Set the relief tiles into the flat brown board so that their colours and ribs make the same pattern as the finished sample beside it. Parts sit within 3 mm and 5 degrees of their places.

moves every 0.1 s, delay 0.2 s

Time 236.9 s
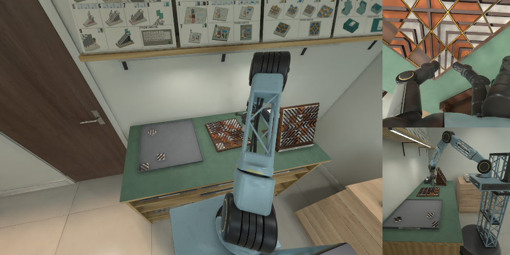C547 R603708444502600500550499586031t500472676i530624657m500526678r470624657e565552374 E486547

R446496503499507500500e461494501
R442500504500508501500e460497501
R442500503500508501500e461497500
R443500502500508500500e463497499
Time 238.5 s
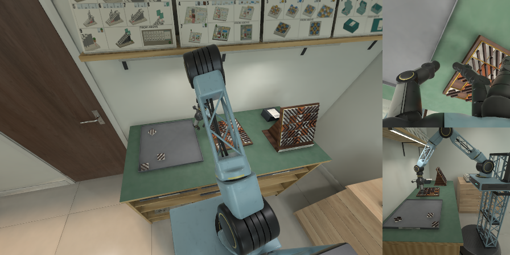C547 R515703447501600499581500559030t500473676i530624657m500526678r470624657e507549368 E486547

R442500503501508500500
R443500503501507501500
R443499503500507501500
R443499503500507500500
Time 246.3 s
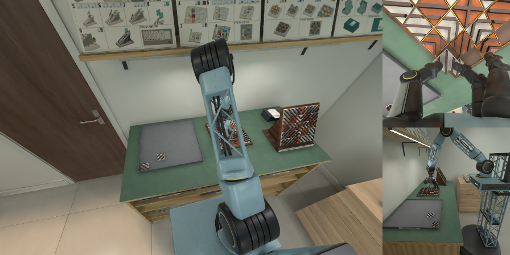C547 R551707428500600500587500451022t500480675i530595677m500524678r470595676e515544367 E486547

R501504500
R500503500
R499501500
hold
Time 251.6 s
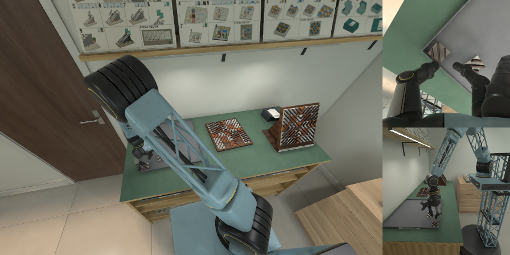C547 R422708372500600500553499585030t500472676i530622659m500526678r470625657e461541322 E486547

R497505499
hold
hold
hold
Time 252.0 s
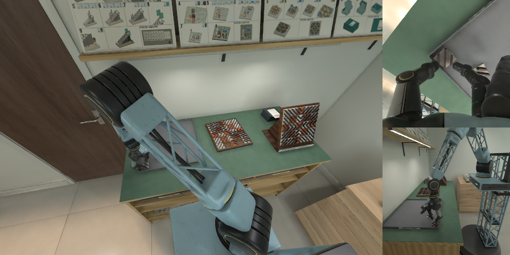C547 R417711370500600500549500587030t500472676i530622659m500526678r470625657e458544322 E486547

hold
R500500500
R500501500
R501506501499499500500
R502511501
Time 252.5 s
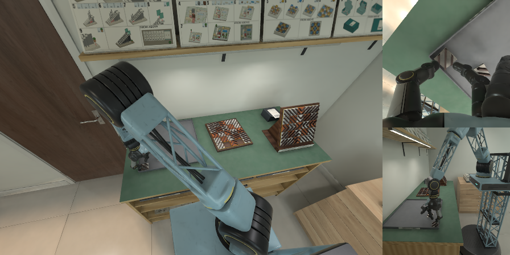C547 R417711370500600500549500587030t500472676i530622659m500526678r470625657e458544322 E486547

R503513501
R502511500
R501507500500499500500
R500504500
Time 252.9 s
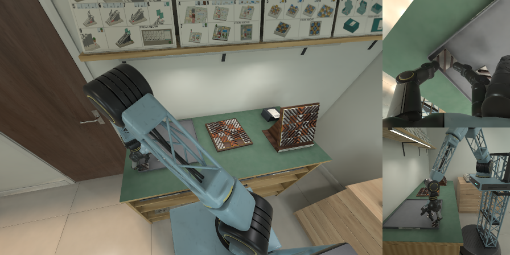C547 R418715371500600499548501588030t500472676i530622659m500526678r470625657e458546324 E486547

R501502500
hold
hold
hold
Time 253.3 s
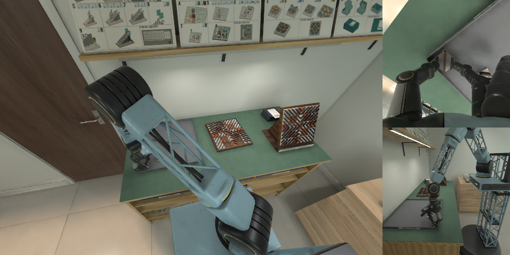C547 R418717371500600499547501588030t500472676i530622659m500526678r470625657e457548325 E486547

Rt500503500i500502498m500496499
Rt500504500m500494499
R500500500t500504500m500495500
Rt500504500m500496500
Rt500504500m500496500
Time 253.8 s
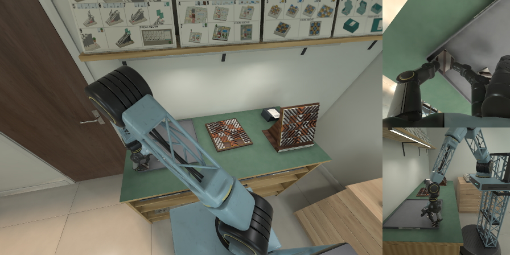C547 R418717371500600499547501588026t500474676i530622660m500523678r470625657e457548325 E486547

Rt500499500m500495500
Rt500501499m500498499
Rt500504498i500501499m500494497r500497502
Rt500508498i500497502m500490496r500493506
Rt500509498i500493505m500488496r500493506
R500496500i500493506r500492506
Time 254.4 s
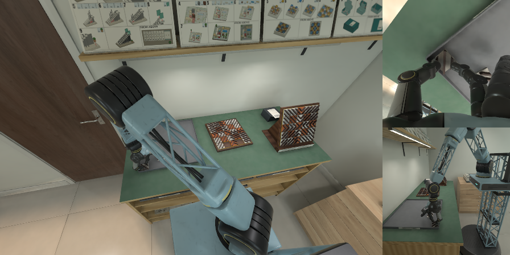C547 R418717371500600500547500588022t500475676i530620661m500520678r470623658e457548325 E486547

R500489500i500496503r500492506
R503482501t500508497i500498501r500492506
R509477502i500498501r500492505
R518477505i500496502r500492505
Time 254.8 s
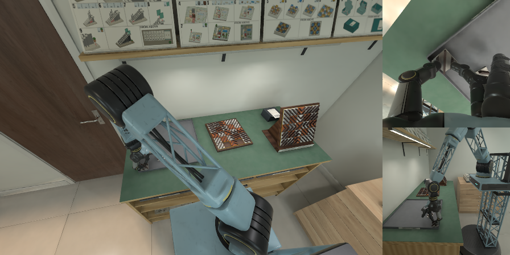C547 R418715371500600499547501588021t500476676i530611668m500520678r470613666e458547325 E486547

R528478509i500494503r500492505
R540483512i500494504r500492505
R548488515500501500500i500493504r500493504
R553493516
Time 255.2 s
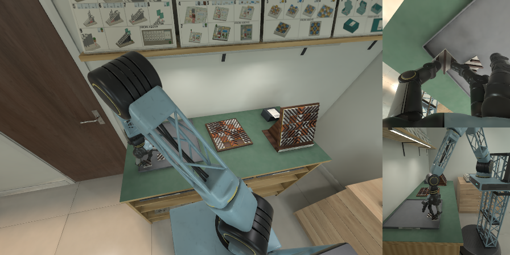C547 R426706373500600500547500588021t500476676i530605672m500520678r470604672e464539323 E486547

R554497516i500498501
R555499516i500499500
R555500516
R555500516i500498501r500499500
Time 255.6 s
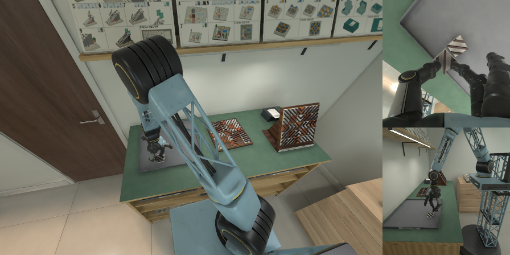C547 R447703380499600500548500588021t500476676i530600675m500520678r470599675e476533329 E486547

R554500516i500497501
R554500516r500498500
R554500516500501499500r500497501
R555500516i500498501
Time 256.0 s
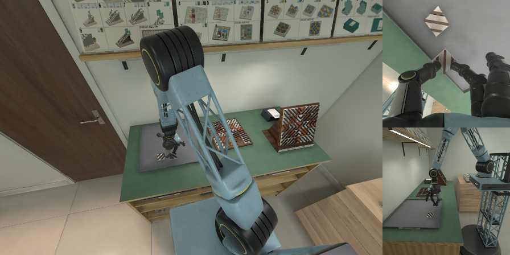C547 R470703387499600500548501588021t500476676i530597676m500520678r470597675e488530337 E486547

R554500516
R554500517
R554500517
R555500516
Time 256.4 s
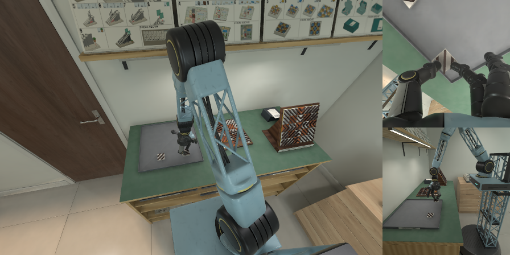C547 R492703393500600500549500587021t500476676i530595676m500520678r470595676e501529344 E486547

R555500516
R554499516
R554500516
R554500516
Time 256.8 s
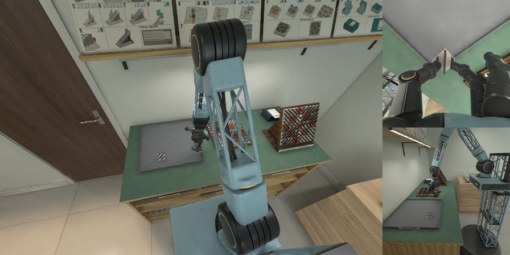C547 R514703400500600500549500587021t500476676i530594677m500520678r470595676e515529351 E486547

R555500516
R555499516
R554500516
R554500516501501500500
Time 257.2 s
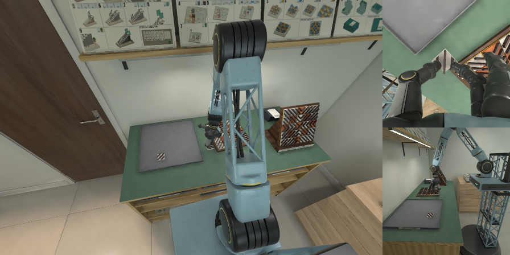C547 R536703407500600499549501587021t500476676i530594677m500520678r470595676e529530355 E486547

R554500516
R554499516
R554499516
R554500516
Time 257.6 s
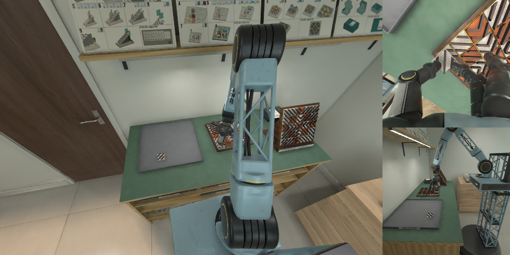C547 R558703414500600500549500587021t500476676i530594677m500520678r470595676e543532359 E486547

R554501516
R551503515
R546503514
R538503511
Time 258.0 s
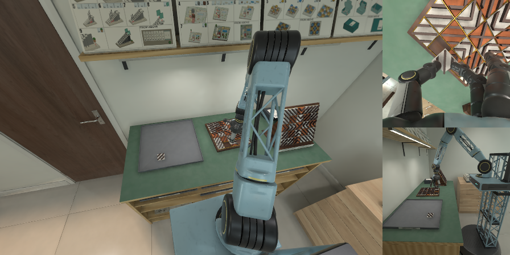C547 R580704421500600500549500587021t500476676i530594677m500520678r470595676e556536362 E486547

R529504509
R520506506
R512508503
R506507502
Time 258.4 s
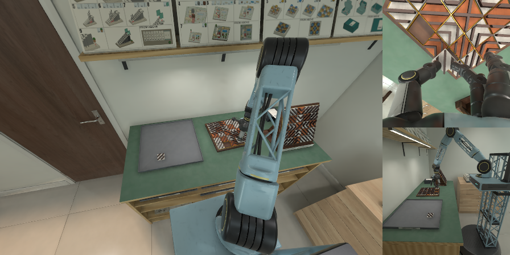C547 R594705425500600500549500587021t500476676i530594677m500520678r470595676e565540364 E486547

R502505501
R500504500
R500503500
R500502500
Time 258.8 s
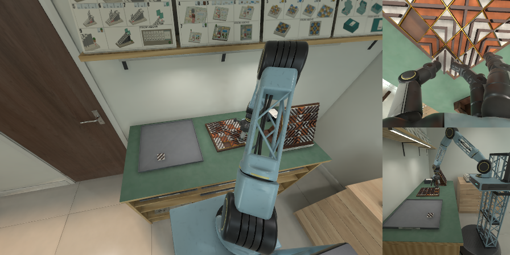C547 R597708426500600500549500587021t500476676i530594677m500520678r470595676e568543366 E486547

hold
hold
hold
R499504500500500499500
R499509501499500498500
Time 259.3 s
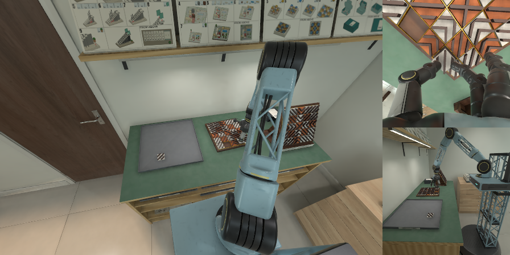C547 R597709426500600500549500587021t500476676i530594677m500520678r470595676e568544367 E486547

R498511501
R498510501
R500508500
R500507500
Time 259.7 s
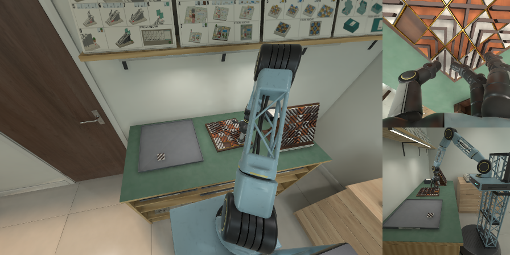C547 R596712426502600499549500587021t500476676i530594677m500520678r470595676e567546369 E486547

R500504500
R500502500
hold
hold
Rt500507498i500503498m500489496r500503499
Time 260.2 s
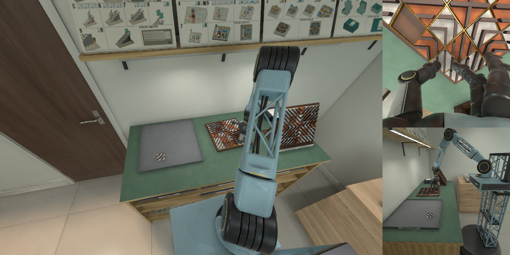C547 R596715427502600499549500587021t500476676i530594677m500520678r470595676e567547370 E486547

R500501500t500503499i500515492m500496498r500514493
Rt500498500i500524486m500503500r500521487
Rt500497500i500521486m500505500r500524484
R500500500t500496500i500515489m500506500r500516489
R500499500t500496500i500506495r500510492
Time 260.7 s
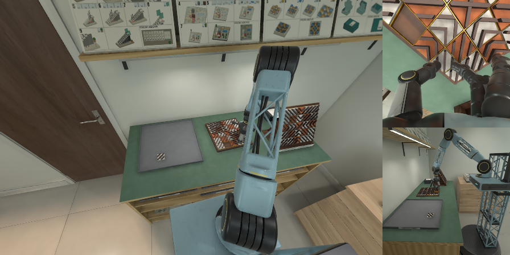C547 R596715427502600499549500587022t500475676i530613667m500521678r470610668e567547370 E486547

R500493500t500496500m500502500
R499487499i500504496r500502498
R494480498500498500500t500500501i500503497r500504496
R487478496500496500500t500501500
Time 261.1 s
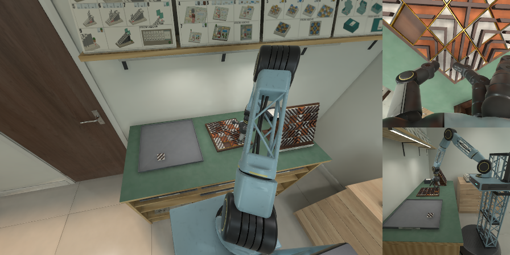C547 R596713427502600499549500587031t500472676i530622659m500526678r470621660e567547370 E486547

R475480495500493500500i500505496
R464485492500491500500r500503497
R453492490499487500500i500503497
R446497488499485500500
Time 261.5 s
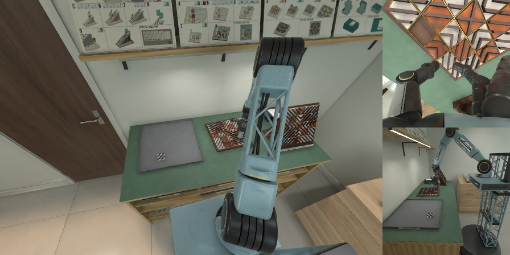C547 R589705425502600500543499590031t500472676i530623658m500526678r470622660e563540365 E486547

R443500488500484500500
R442500487500485500500r500503497
R442500487500484500500
R442500487499484501500
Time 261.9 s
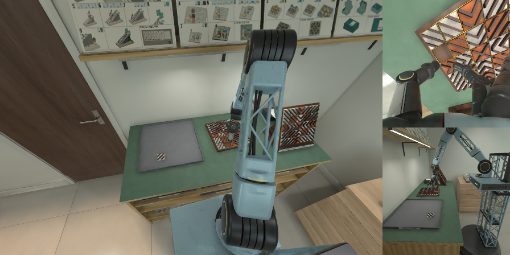C547 R568704420502600500524499597031t500472676i530625657m500526678r470621661e553535362 E486547

R443500488499484501500r500503497
R443500488500484501500
R442500487500484500500r500503497
R442500487500485500500r500503497
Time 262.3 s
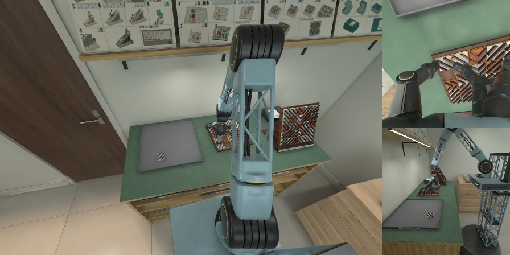C547 R544703415501600500501500600031t500472676i530625656m500526678r470619662e542532359 E486547

R442500488499485501500r500503497
R443500488499484501500r500503497
R444499488500484500500
R442500487500484500500r500505496
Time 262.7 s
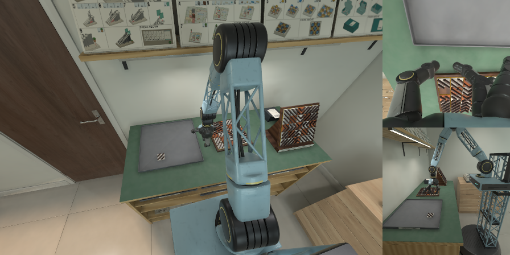C547 R521704409501600500479500598031t500472676i530625656m500526678r470616664e530531357 E486547

R442500487500484501500r500506495
R443500488500485501500
R444499488500485501500r500505496
R442500487500484500500r500505496
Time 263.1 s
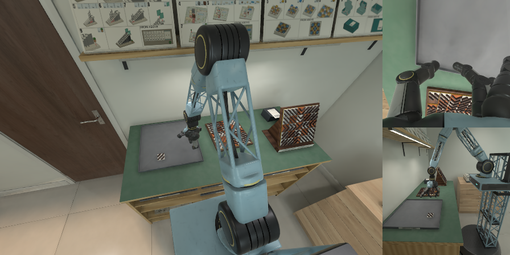C547 R497704404501600501457500591031t500472676i530625656m500526678r470618663e518531354 E486547

R442500487500484500500r500505496
R443501488499484501500r500503497
R443505488499484501500
R444511488500484501500
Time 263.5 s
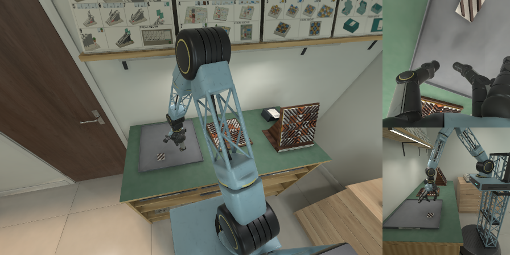C547 R474703398501600501439500579031t500472676i530625656m500526678r470623659e506532351 E486547

R447511488500486500500
R454508490500488500500
R465507493500491501500
R475509494500493501500
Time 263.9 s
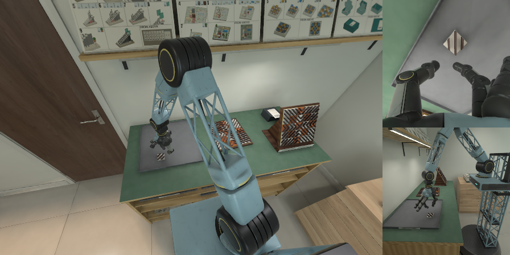C547 R452707393501600500423501564031t500472676i530625656m500526678r470624657e495537351 E486547

R484509497500495501500
R490508497
hold
R499502500
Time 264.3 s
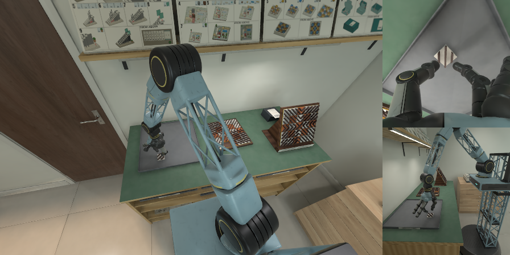C547 R442711391500600500418500557031t500472676i530625656m500526678r470624657e488541351 E486547

hold
R500500500500499500500
hold
hold
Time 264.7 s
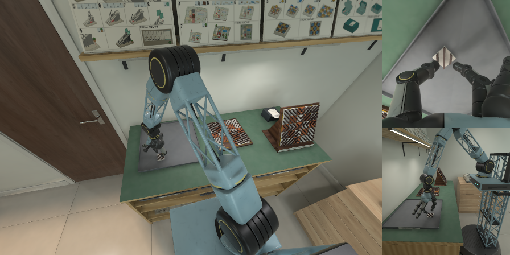C547 R441711391500600500418500557031t500472676i530625656m500526678r470624657e487543352 E486547

R501506499
R501511499
R501514499
R500511500501500500500
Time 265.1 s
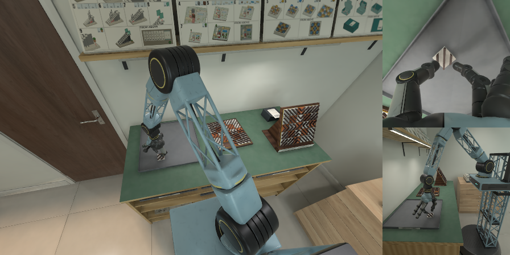C547 R441713391500600500417500556031t500472676i530625656m500526678r470624657e487543352 E486547

R500508499
R500504499
R501502500
hold
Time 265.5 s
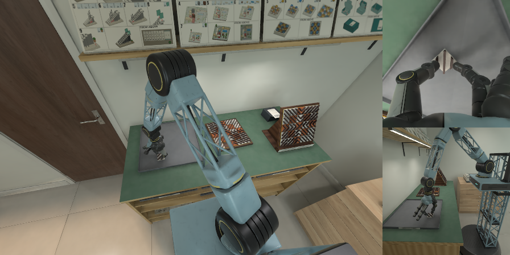C547 R441717390500600500417500556031t500472676i530625656m500526678r470624657e484546353 E486547

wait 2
Rt500503500m500497500
Rt500504500m500495500
Rt500504500
Rt500504500m500495500
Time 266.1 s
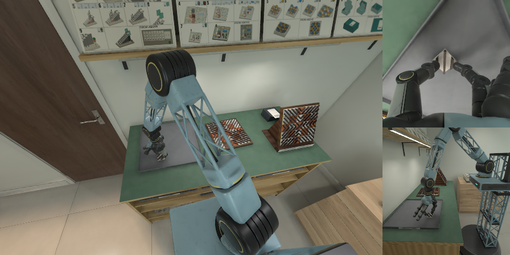C547 R441717390500600500417500556030t500473676i530625656m500526678r470624657e484546353 E486547

Rt500504500m500495500
Rt500499500m500495500
Rt500501499m500498499
Rt500504499i500497503m500494498r500498502
Rt500508498i500493506m500490496r500493506
Ri500493506m500488496r500493506
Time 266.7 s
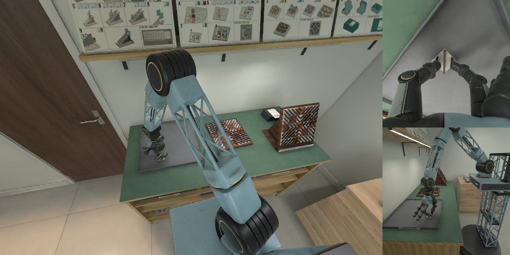C547 R441717391500600501417500556022t500475676i530625656m500520678r470624657e484546353 E486547

R500497500t500508497i500492506r500492506
R500490500i500492506r500492506
R503482501i500492506r500492506
R508477502i500492505r500492505
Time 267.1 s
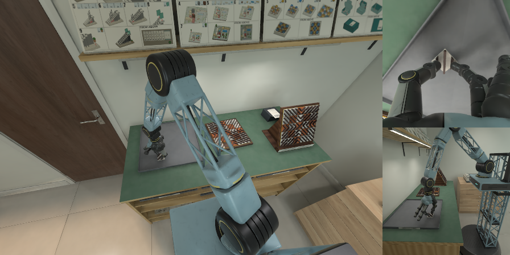C547 R441717390500600500417500556021t500476676i530618663m500520678r470617663e484546353 E486547

R518476504i500492505r500492505
R529479505i500492505r500492505
R540483508499499500500i500492505r500492505
R549488510i500492504r500493504
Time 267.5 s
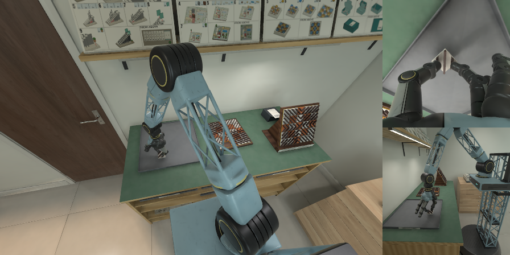C547 R445709391500600501417500556021t500476676i530608670m500520678r470607670e490540351 E486547

R555494512
R556498512500499500500
R556500511i500496501r500498501
R556500512
